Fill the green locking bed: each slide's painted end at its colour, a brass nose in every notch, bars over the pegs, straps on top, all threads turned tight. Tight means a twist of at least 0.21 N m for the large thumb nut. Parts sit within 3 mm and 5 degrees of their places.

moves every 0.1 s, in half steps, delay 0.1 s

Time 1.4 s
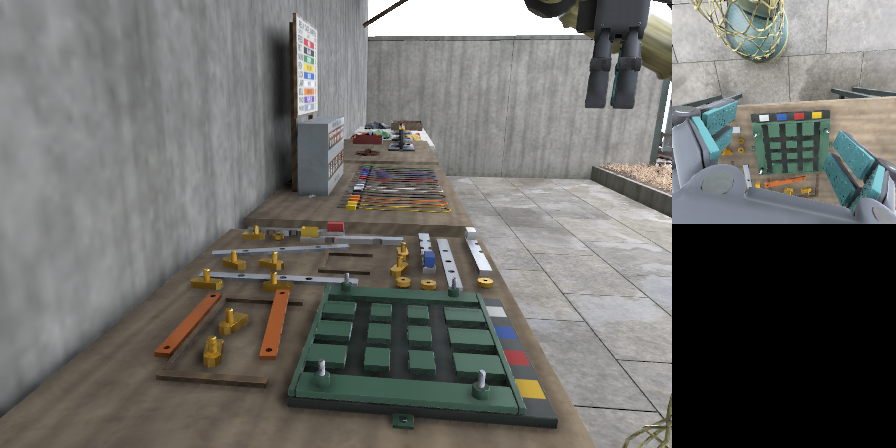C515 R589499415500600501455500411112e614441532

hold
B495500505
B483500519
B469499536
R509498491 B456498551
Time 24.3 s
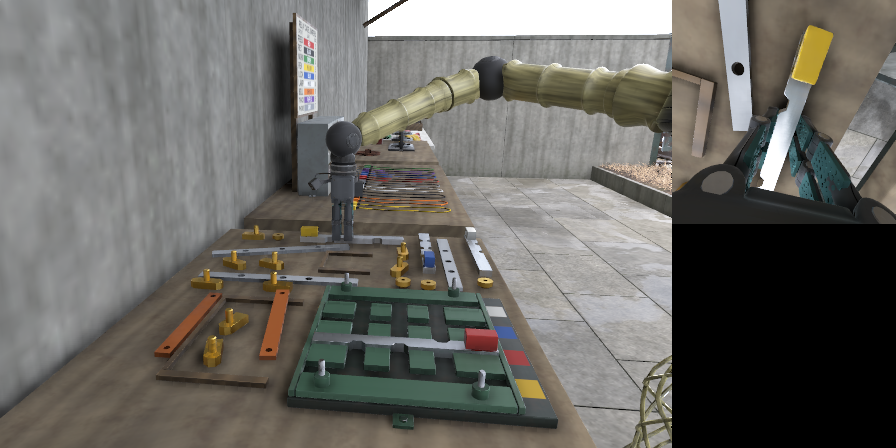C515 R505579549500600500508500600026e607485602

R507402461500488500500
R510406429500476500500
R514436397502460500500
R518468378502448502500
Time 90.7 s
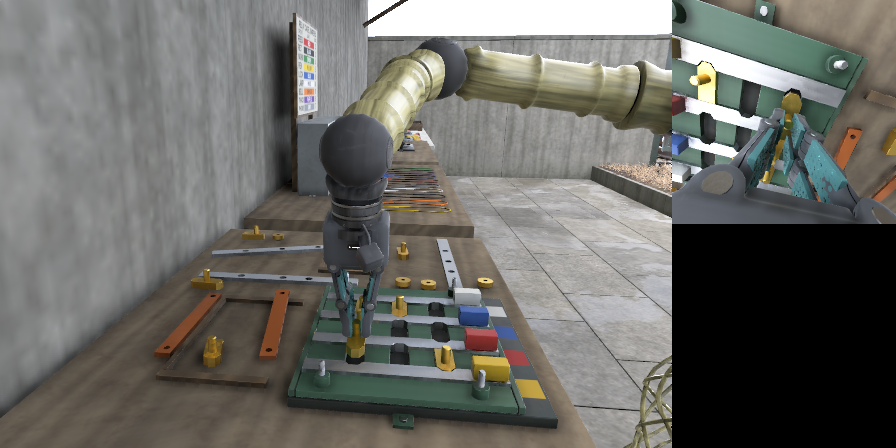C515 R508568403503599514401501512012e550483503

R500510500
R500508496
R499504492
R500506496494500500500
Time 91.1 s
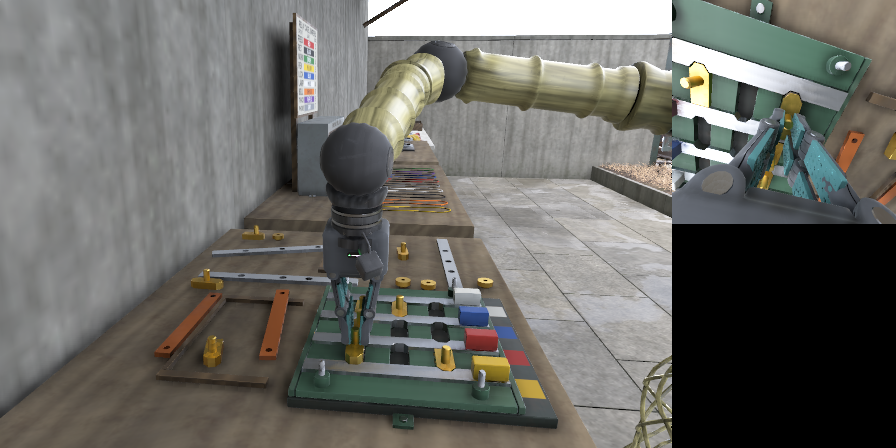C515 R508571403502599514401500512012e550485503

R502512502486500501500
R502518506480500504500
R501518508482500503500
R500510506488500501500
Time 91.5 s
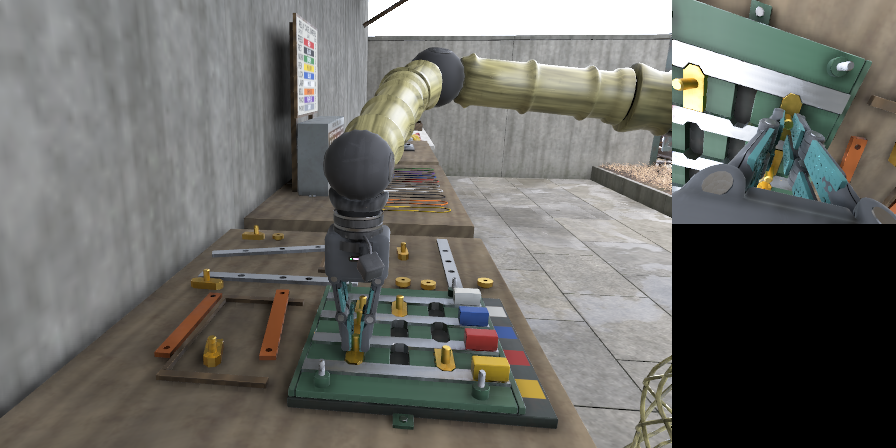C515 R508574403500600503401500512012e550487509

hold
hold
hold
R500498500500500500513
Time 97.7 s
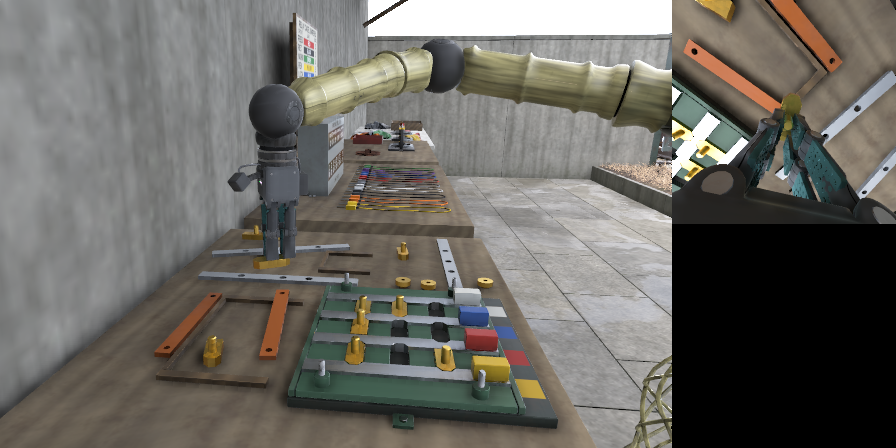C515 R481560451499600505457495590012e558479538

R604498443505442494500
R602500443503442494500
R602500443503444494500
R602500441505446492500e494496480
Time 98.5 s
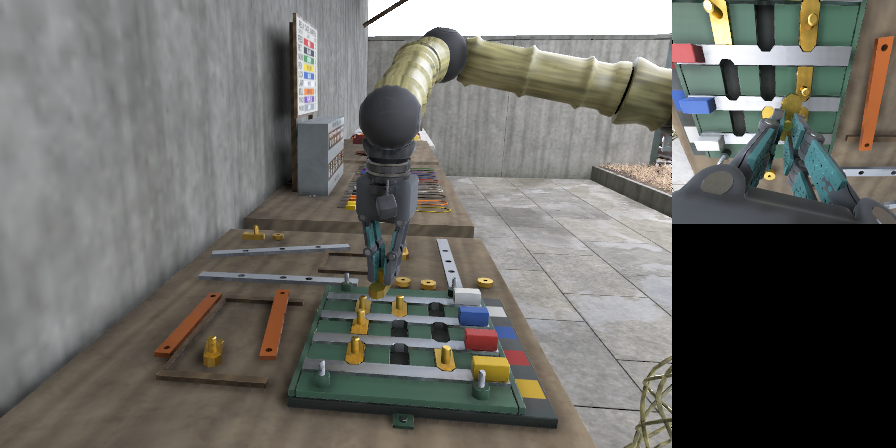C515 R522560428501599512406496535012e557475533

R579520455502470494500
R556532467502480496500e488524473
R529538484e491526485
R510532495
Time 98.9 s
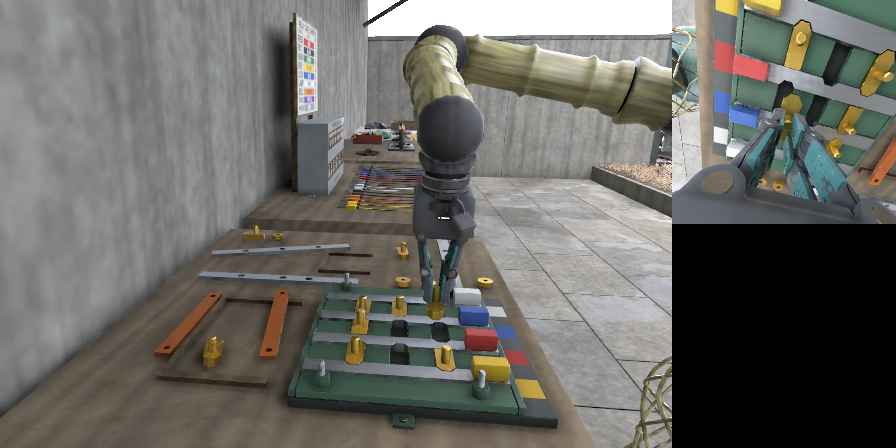C515 R540565418501599515401499512012e555477524

hold
hold
hold
hold
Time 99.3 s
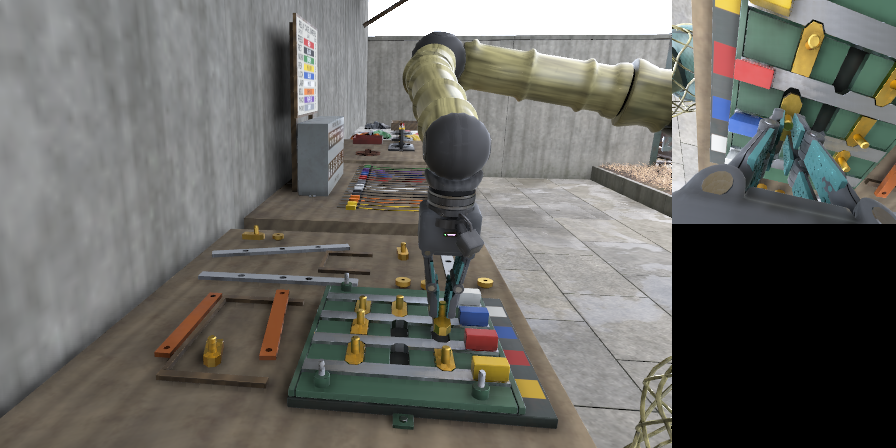C515 R540568418501599515401499512012e554478524

R500504498498500498500
R500508498
R500510498500500498500
R500510498
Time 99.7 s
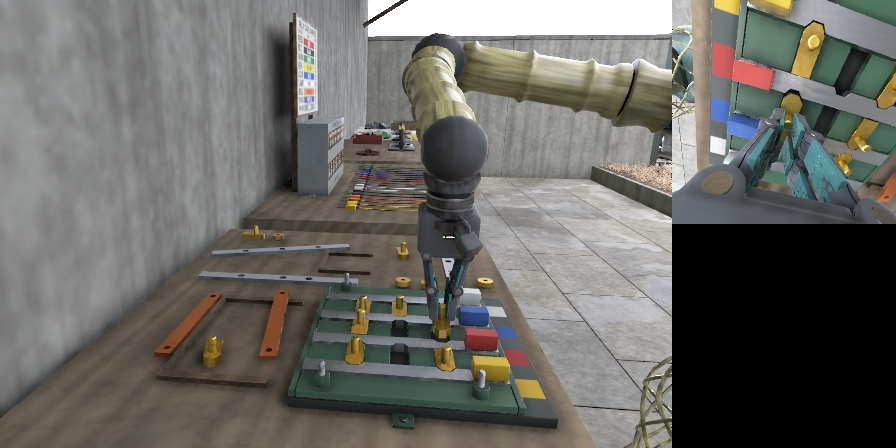C515 R540569418502599514401500512012e554479525

R502508496
R502504494498500500500
R500506496492500501500
R500512502486500503500
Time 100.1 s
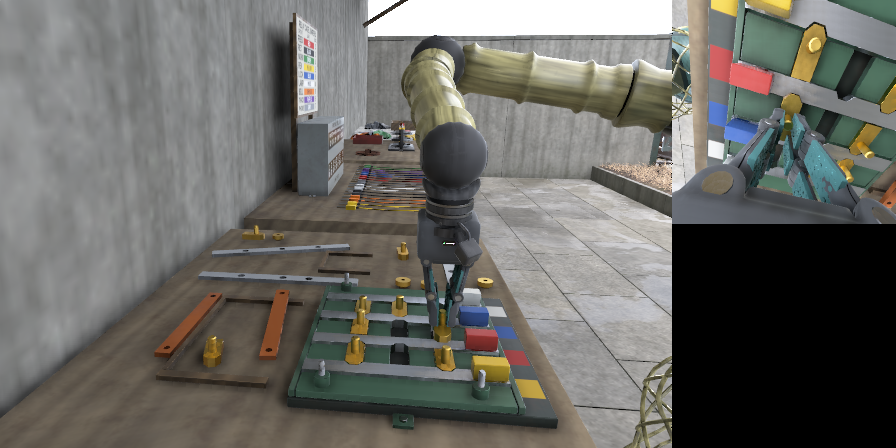C515 R540571417502599513401501512012e554480524

R500518506482500503500
R500518506482500501500
R500510504488500501500
hold
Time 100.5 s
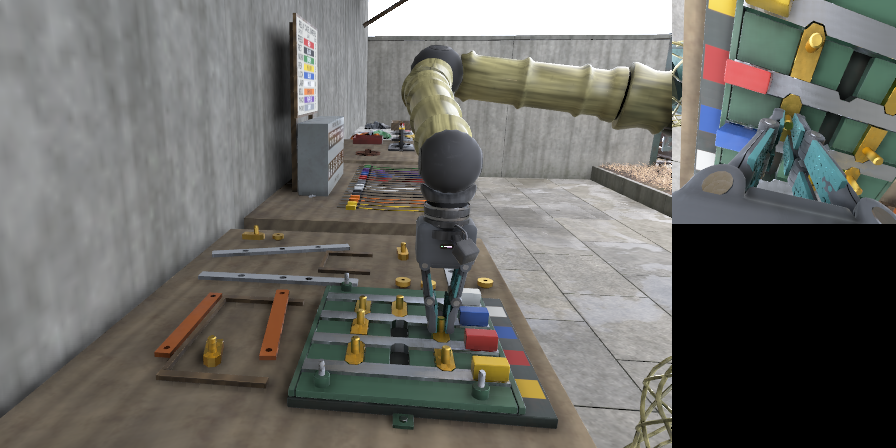C515 R540575418501600501401500512012e555484531

hold
hold
hold
hold
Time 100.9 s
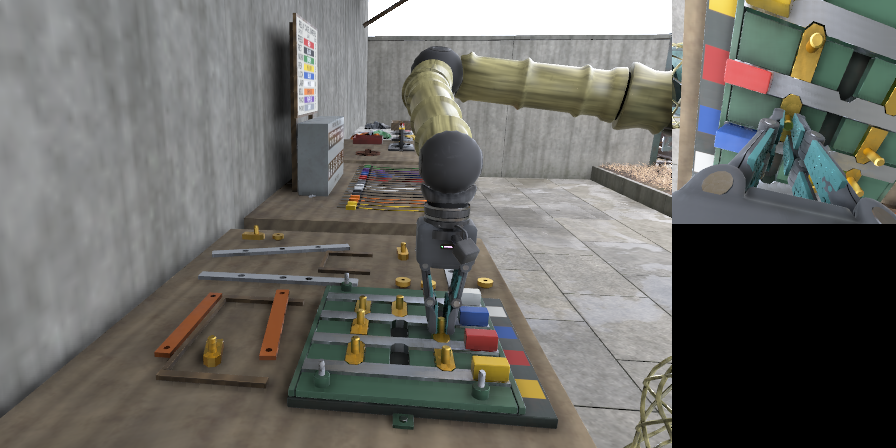C515 R540575418500600500401500512012e556485533

R500500502
hold
hold
hold
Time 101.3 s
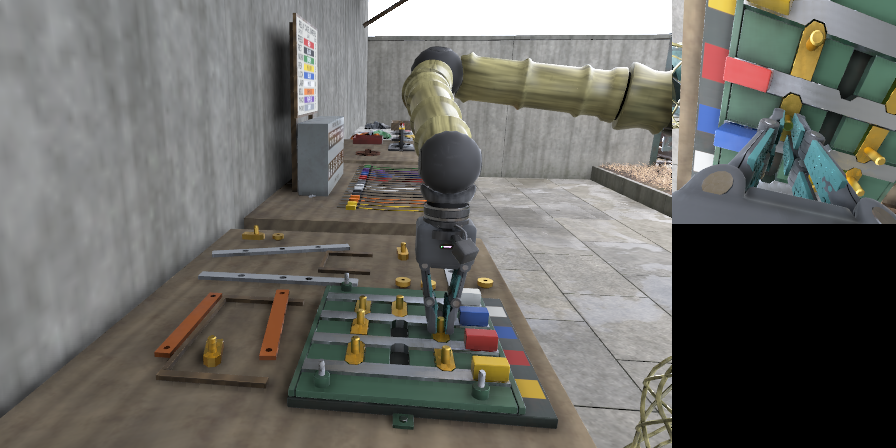C515 R540575419500600500401500512012e556485533

R500500500500500500513
hold
hold
hold
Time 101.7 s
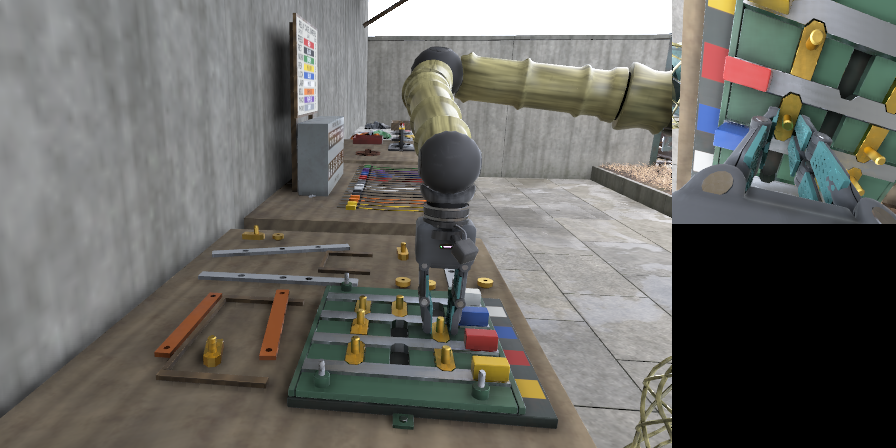C515 R540575419500600500401500512025e556485533

R502488500
R502466502
R500452524500514500500
R499450558500536500500
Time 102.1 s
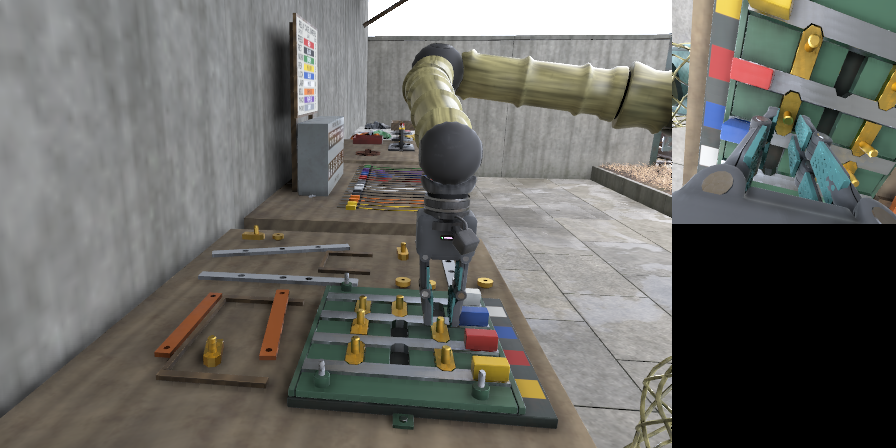C515 R540571420500600500401500513025e556483534

R499462584500556498500e535480583
R500480592500568498500e537494585
R499496590502574500500e539496583
R499500582502576500500e538496573
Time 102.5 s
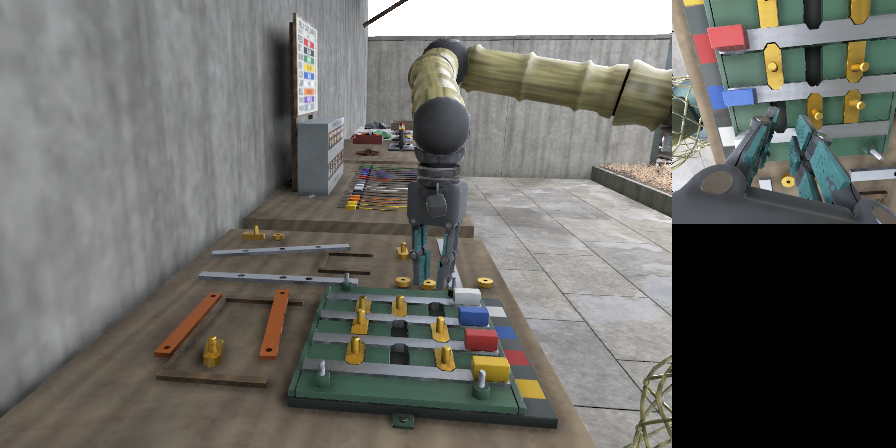C515 R540564438500600499416501554025e563479550

R498498576502576498500e538498567
R500498574500576498500
R500500572500576500500
R500500570502576500500
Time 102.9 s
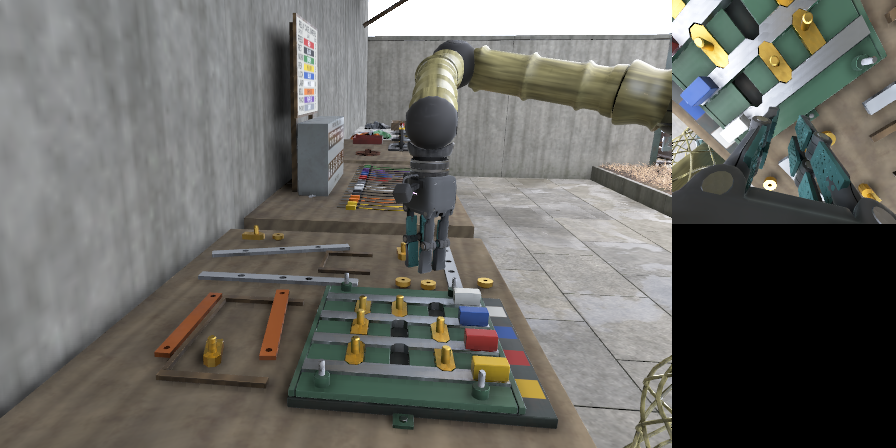C515 R540564455500600499459501591025e572478565

R498500568502576500500e538502551
R498500568502576498500e540508553
R500500568500576498500e542506551
R500498568500576500500e547504554
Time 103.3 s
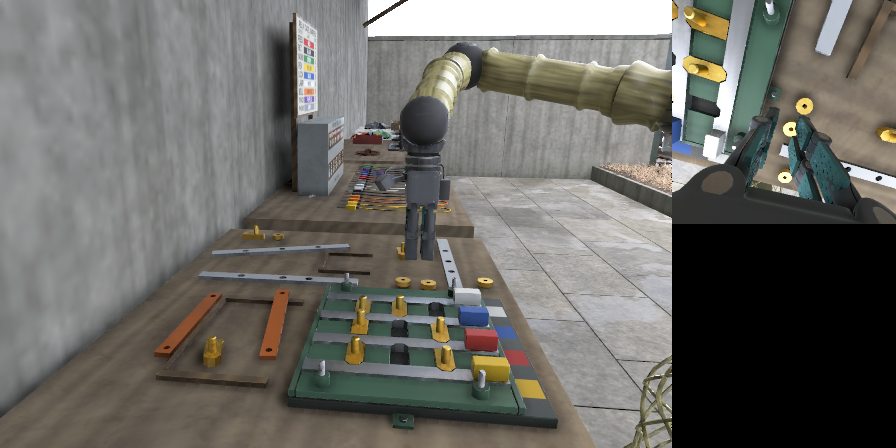C515 R540564470501600499516501599025e581479577

R500498570502576500500e546506550
R500500570502576500500e546508546
R498500572502576500500e550510550
R498500576502576500500
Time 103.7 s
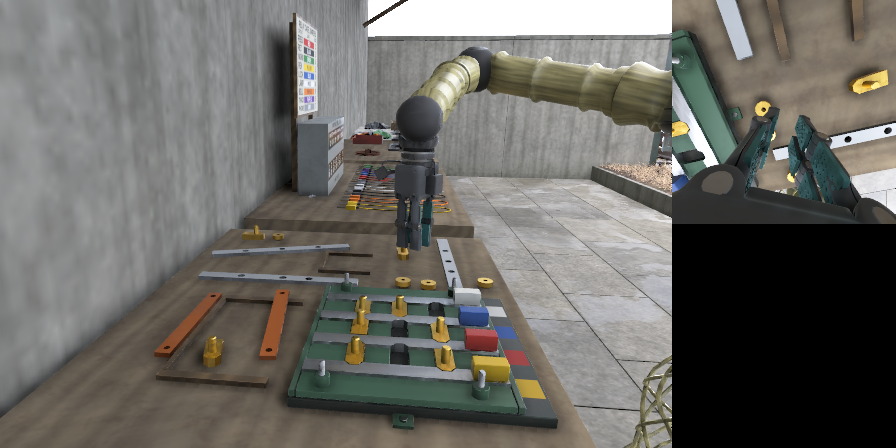C515 R540564485500600499568501574025e592480589

R501500580500576500500
R501500584500576500500
R501504588502572498500
R499512586502566498500
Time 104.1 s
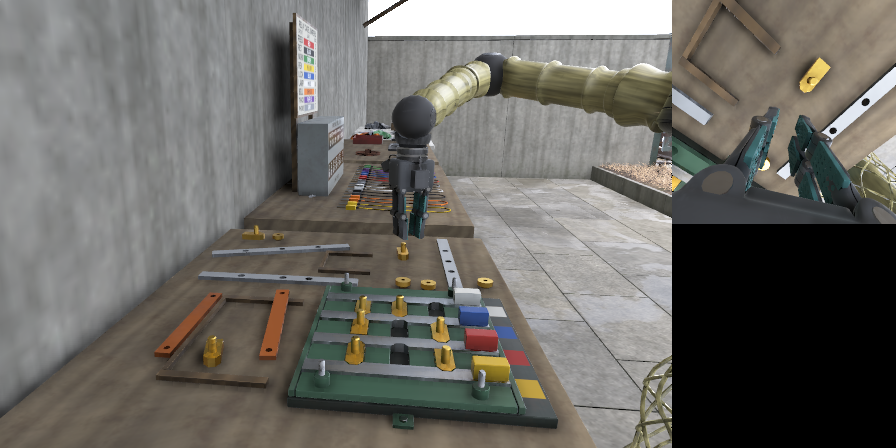C515 R540564504500600499597501525025e605483600

R497522566502548500500
R499532536502522500500
R501530512502506500500
R500514500
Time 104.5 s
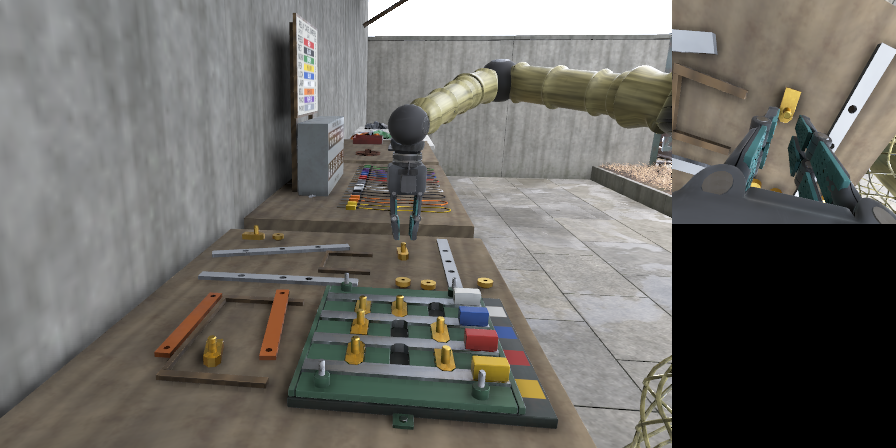C515 R539570516500600500600500496025e614487606

hold
R502498498
hold
R500500498
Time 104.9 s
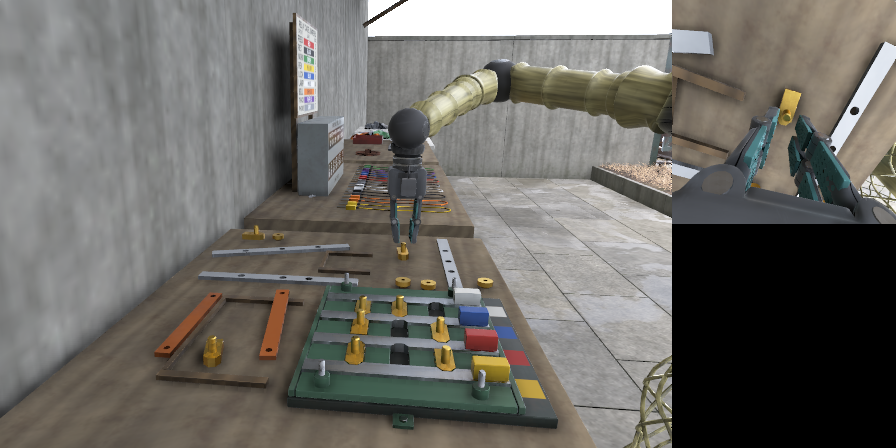C515 R540571516500600500600500496025e614487606

hold
R500498496
hold
hold
hold
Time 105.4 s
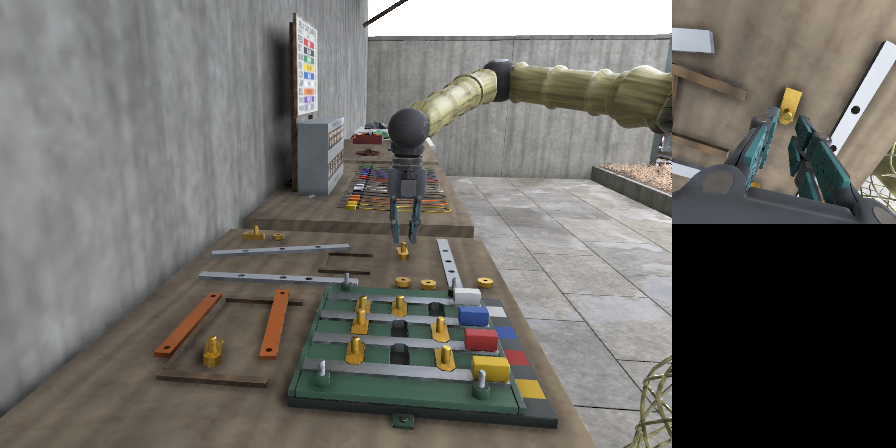C515 R539571515500600500600500496025e613487606

R502510500
R502520500e498514500
R500524500
R500524500
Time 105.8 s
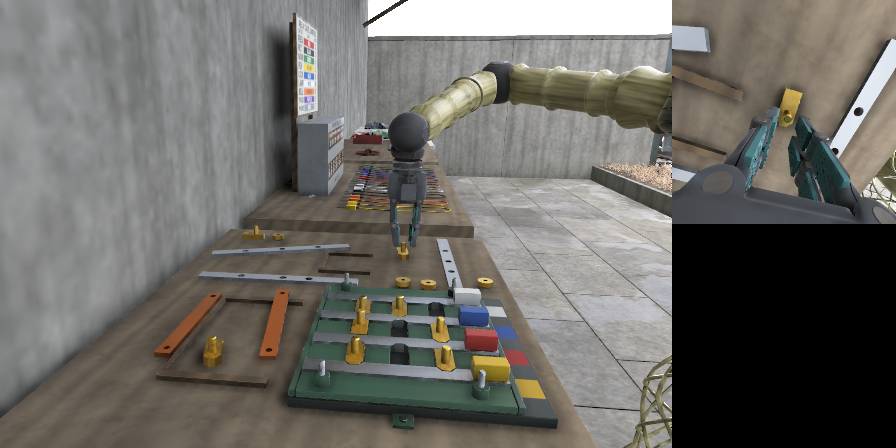C515 R540574516500600500600500496025e613488606

R502520498
R502516498
R500510500
R500504500
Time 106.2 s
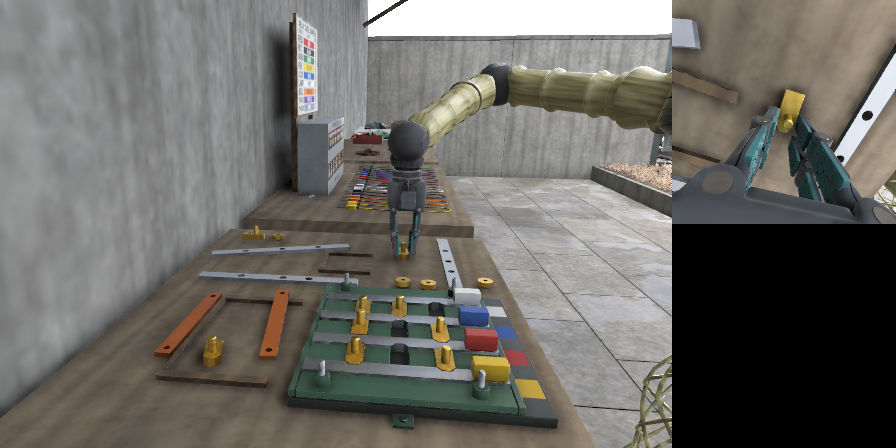C515 R540578516500600500600500496025e612489606

hold
R502500498
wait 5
R502498500
hold
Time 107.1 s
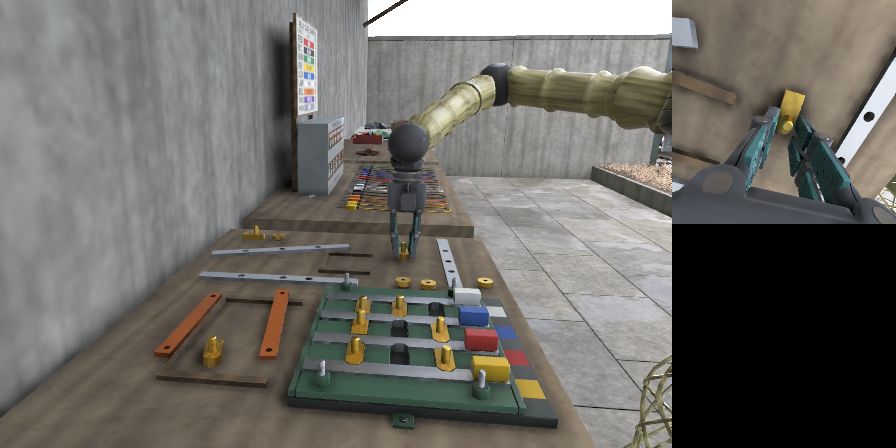C515 R540579516500600500600500496025e612490606

hold
hold
R500498498500500500476
hold
hold
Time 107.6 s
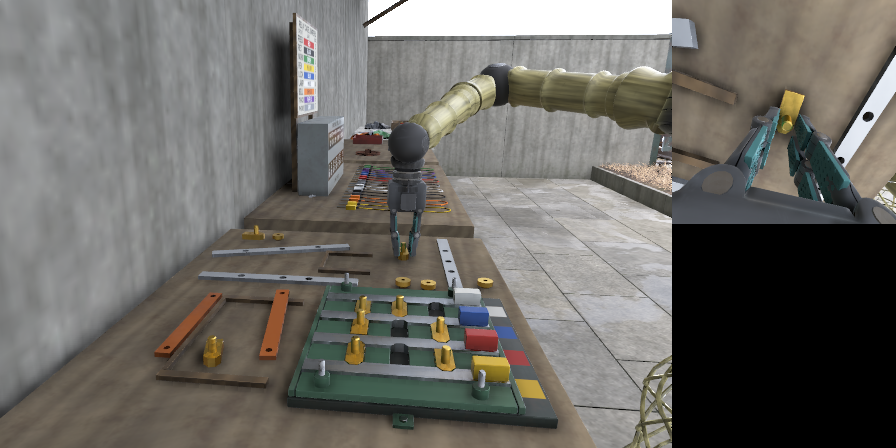C515 R540578516500600500600500496017e612490606

hold
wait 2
R500488500
R500466498
R499442486500496500500
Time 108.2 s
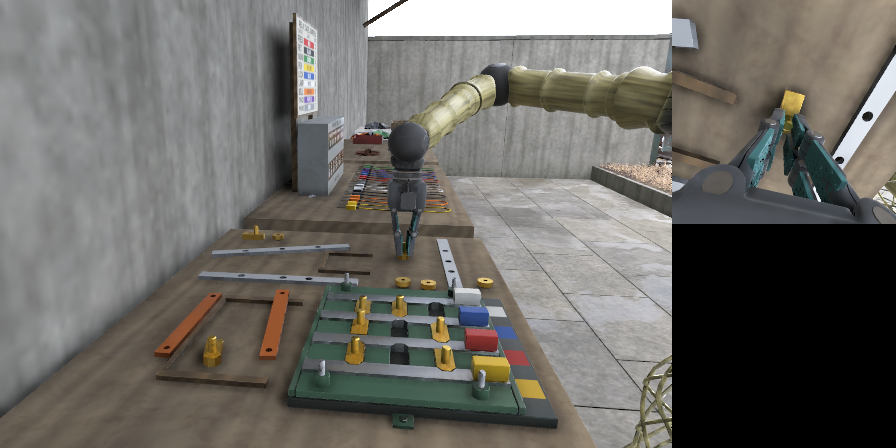C515 R540578516500600500600500496011e613489606

R497420468500486500500
R493422440500468500500
R489446413498448500500
R486472399498434502500e429478446
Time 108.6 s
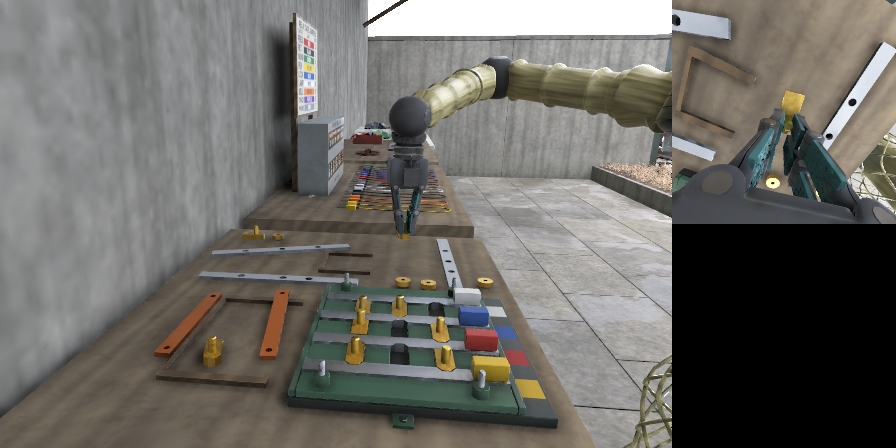C515 R539563509500600499600500508011e610484604

R484490399496426502500
R488498405496426502500
R488500409496426502500
R489500413496426504500
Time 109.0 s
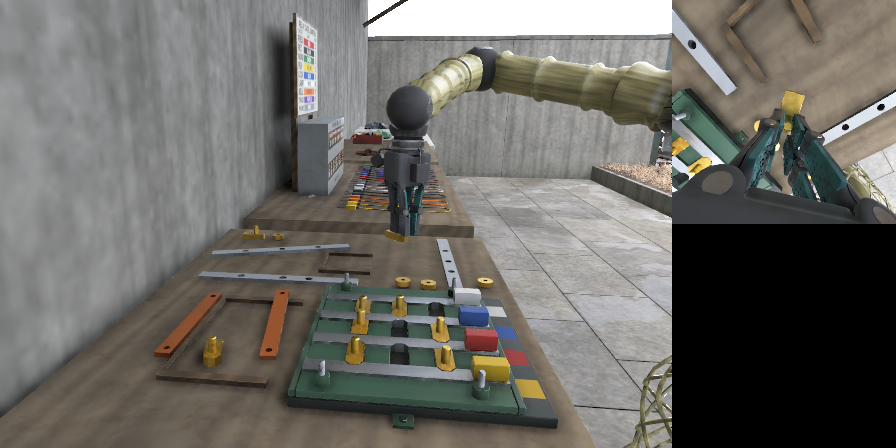C515 R536559488500600497582502558011e595479591

R489498415496426504500e450500450
R489498419496426504500
R489500421496426504500
R489500421497426506500
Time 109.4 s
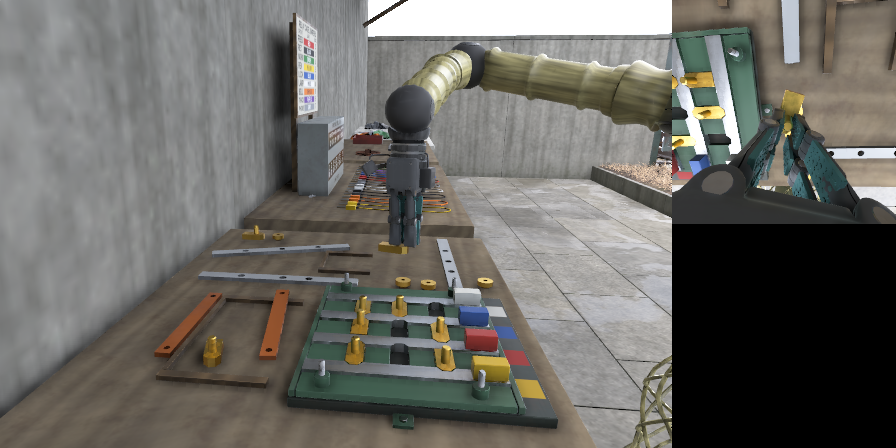C515 R533560469500600495538505592011e583478579

R491498418497426506500
R489498419497426506500e460508447
R489498421497426506500
R489500421497426508500
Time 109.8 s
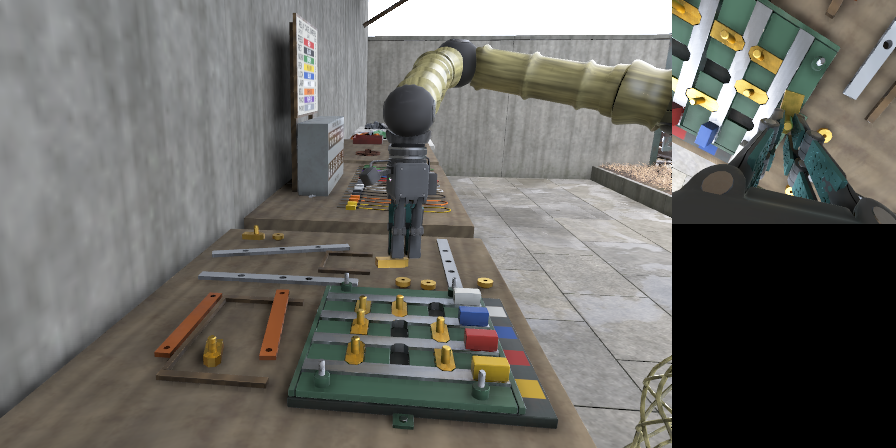C515 R530559452500600493482507598011e573478566

R489498417497426508500
R489498413497426508500
R488498409497426510500e464514433
R488500405497426510500
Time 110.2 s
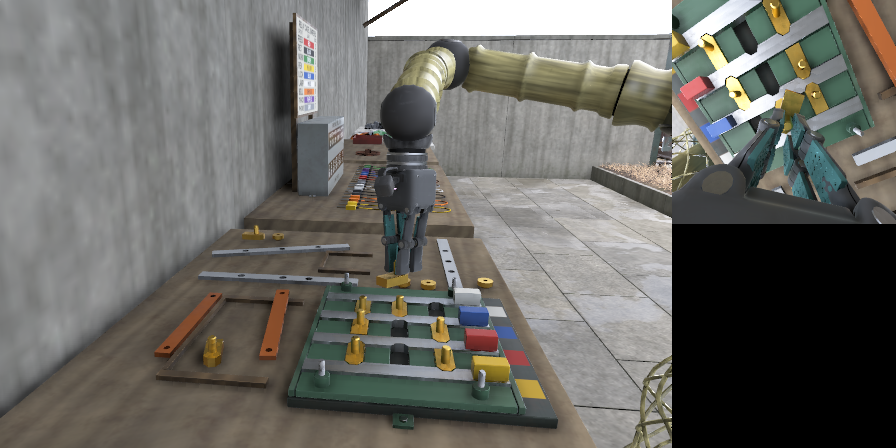C515 R528560434499600490432507573011e564479551

R486504401497428510500
R486512403497434508500
R491526414497446508500
R493536442497464506500
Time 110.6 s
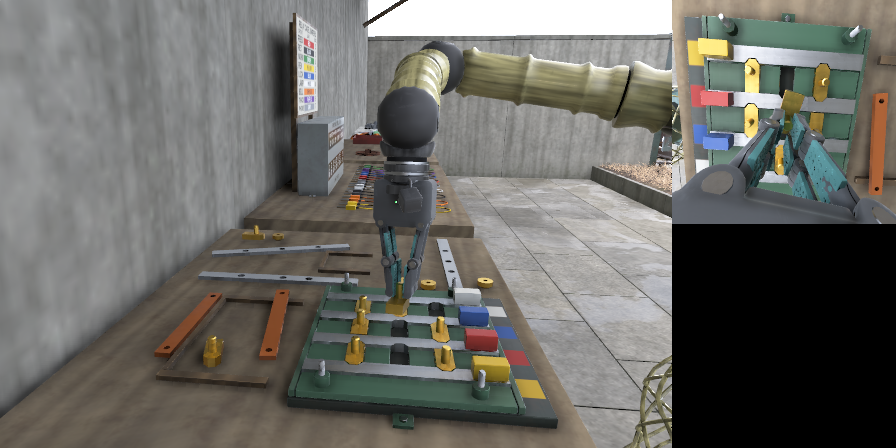C515 R524561413499599488404502528011e556482534

R496540474
R500532494
R502516500
hold
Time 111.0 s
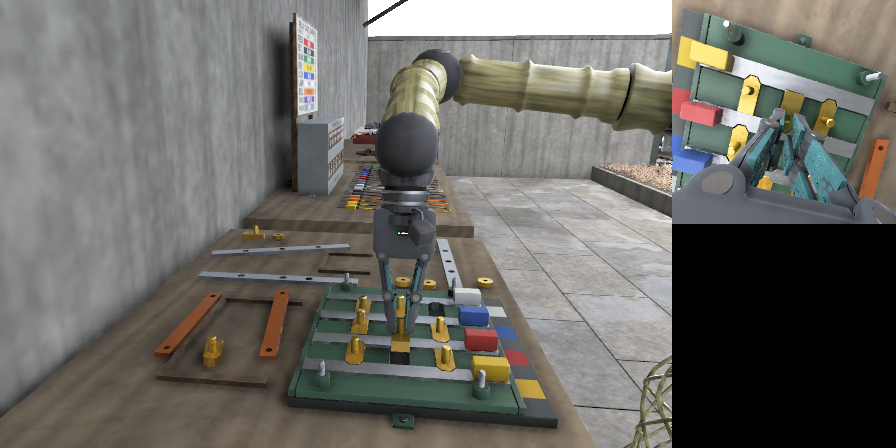C515 R523569405499599487401500512011e554487526

hold
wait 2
R500498500
R500498502
hold
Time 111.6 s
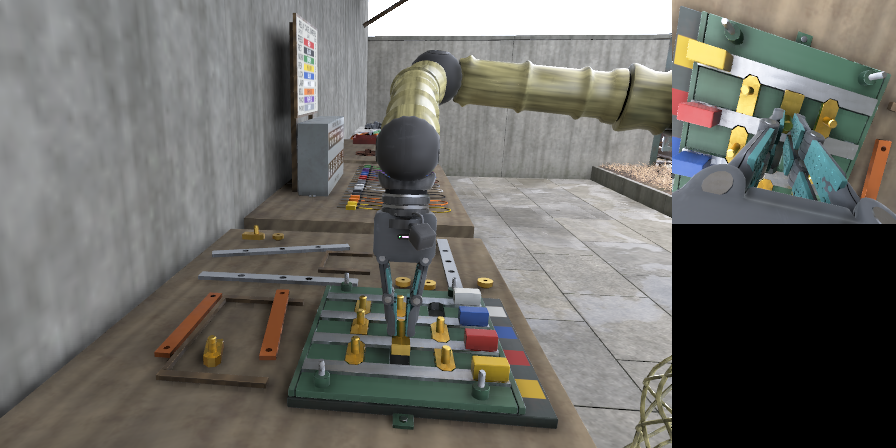C515 R523569405498599487401500513011e553487526

hold
hold
R500502498500498500500
R500508498e498510494
R500512498e498514496
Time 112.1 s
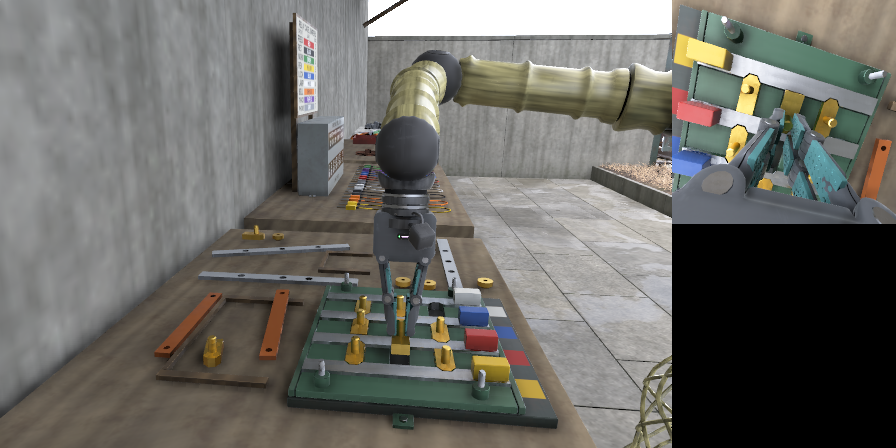C515 R523570405499599487401500512011e553487526

R500512500
R502506504500500502500
R502502506502500502500
R500504504508500499500
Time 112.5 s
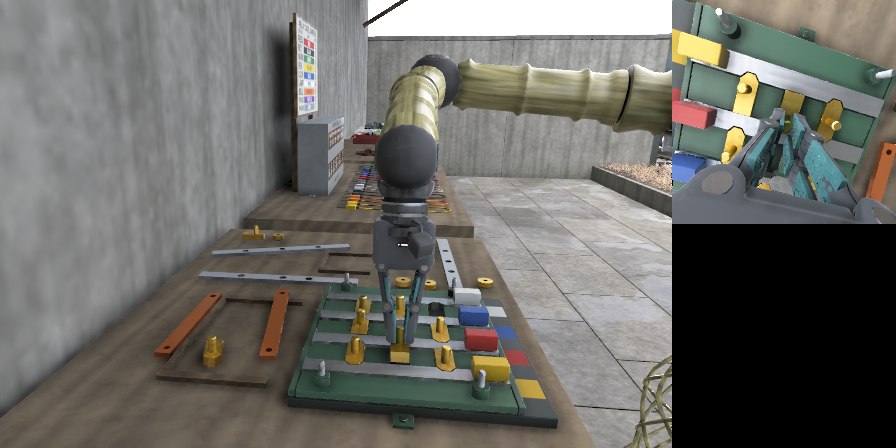C515 R523572405498599487401500512011e553489526

R500508498514500497500
R500512494518500499500
R499512492518500499500
R502506494512500499500
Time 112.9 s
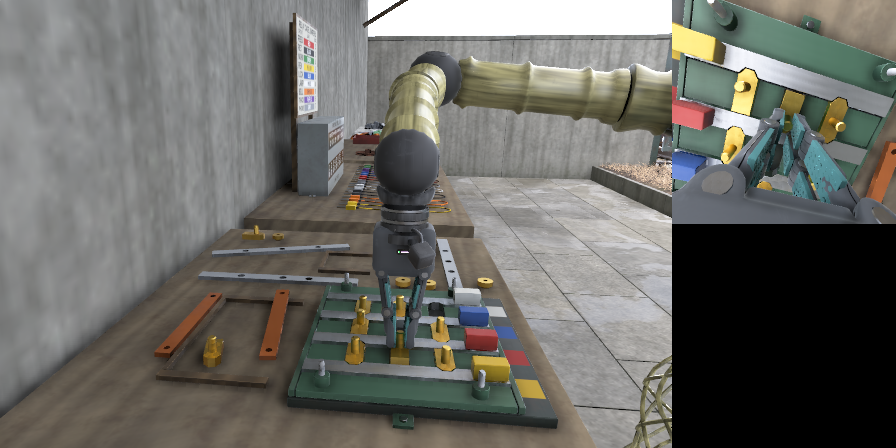C515 R523574405499600497401500512011e552487518

hold
hold
R500502502500500500513
hold
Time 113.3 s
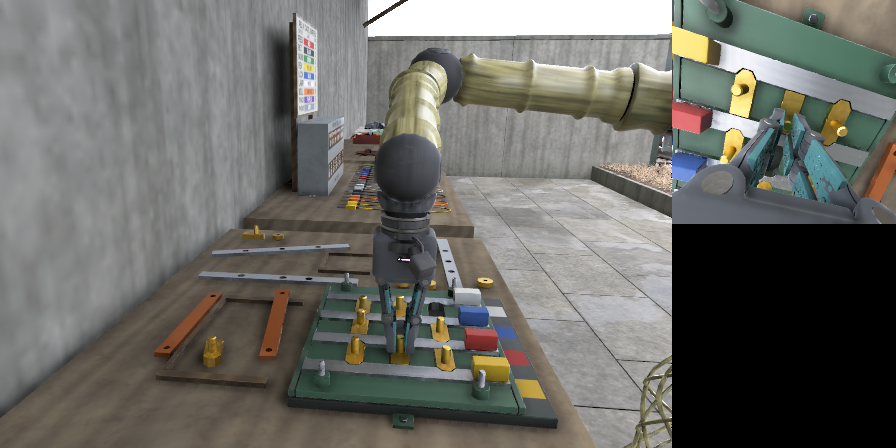C515 R523575404500600501401500512011e551487516

hold
hold
R500494498
R498476498
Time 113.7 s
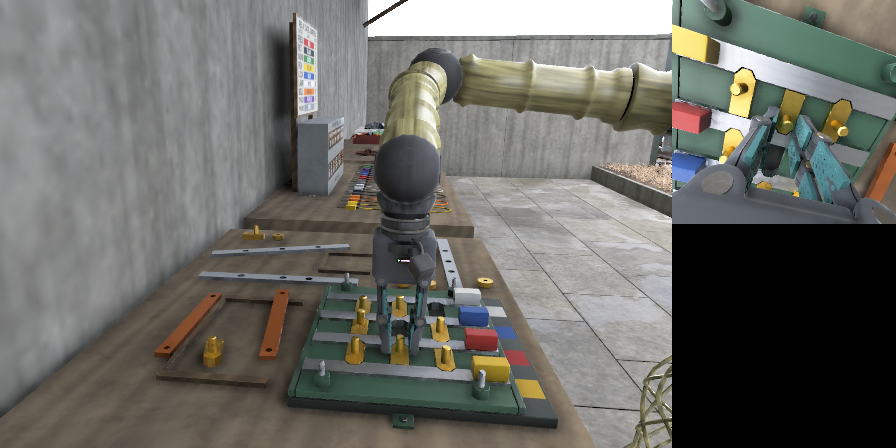C515 R523575405500600501401500512025e551487517

R492456499500504500500
R468450499500526500500
R444456499500550500500
R432474500500566500500
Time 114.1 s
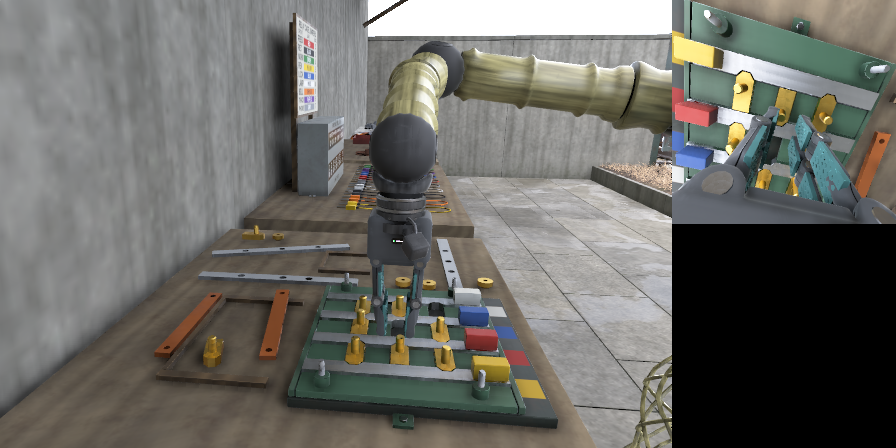C515 R520567404500600501402500520025e552483516

R434488499500574500500e496500478
R440496499500578500500e496502476
R446498496500578502500e496502474
R448498496502576502500
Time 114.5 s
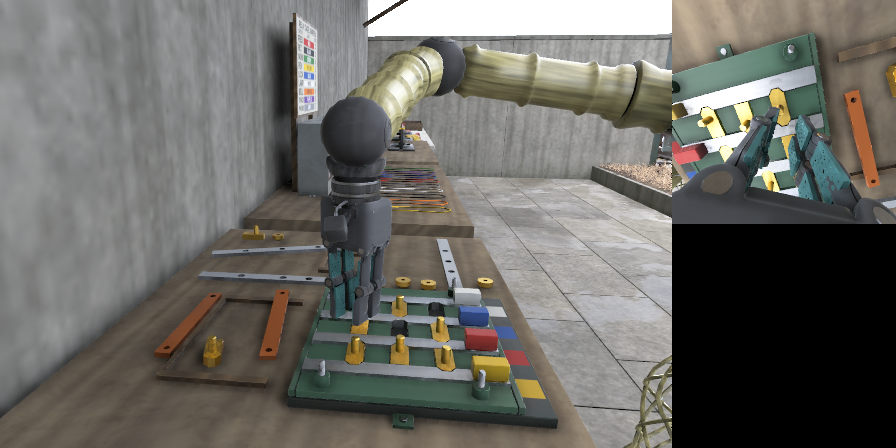C515 R506564404501600501426500568025e551482512

R448500498500576502500
R448500498500578502500
R450500500500578502500
R452500498500578502500
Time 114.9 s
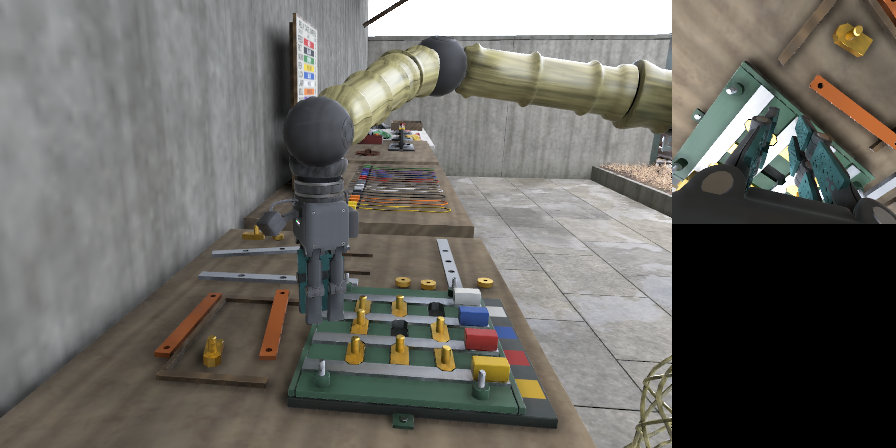C515 R494564404501600501476499597025e551482506

R452500498500578502500
R450498498500576502500
R448498498500576502500
R448500498500578502500
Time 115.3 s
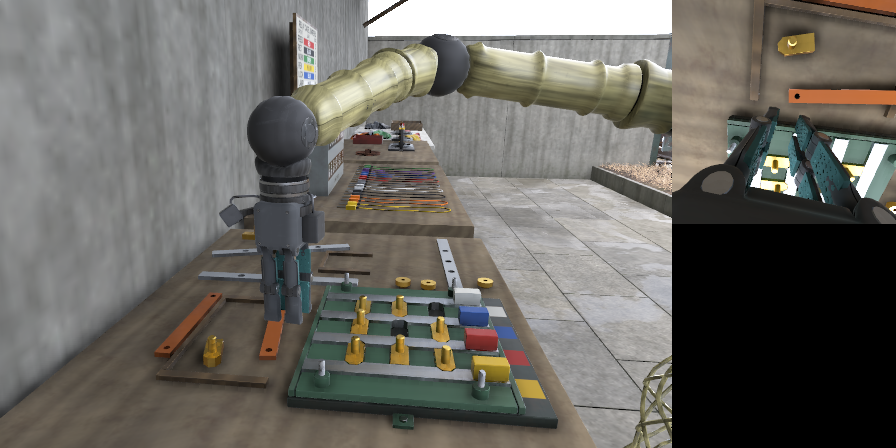C515 R483564404501600501534499594025e550482499

R448500498500578502500
R444502499500576502500
R440504499500576502500
R434510497500576502500
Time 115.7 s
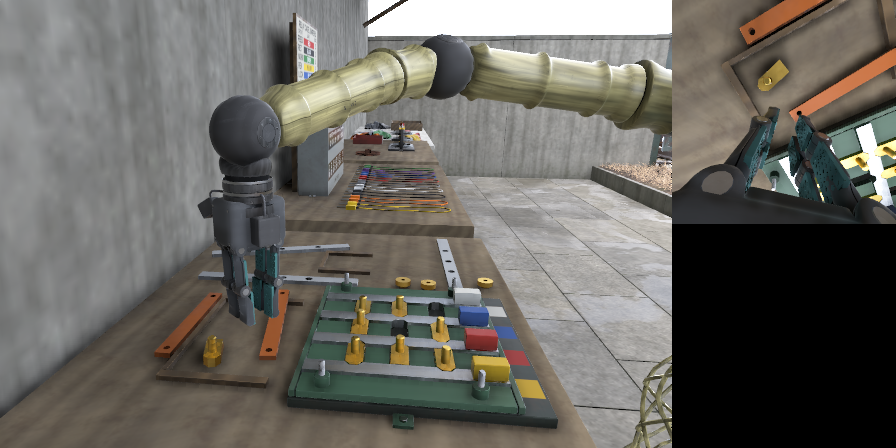C515 R471564404501600500581499559025e550484491

R436516497500570502500
R456528498500544502500
R480538500500516502500
R494526500
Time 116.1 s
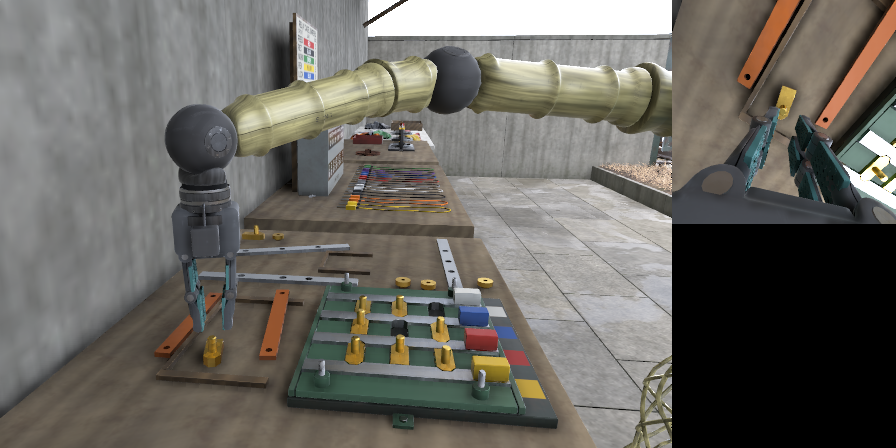C515 R458567403501600500599499515025e550490478

R500508500500500502500
hold
hold
R500500500
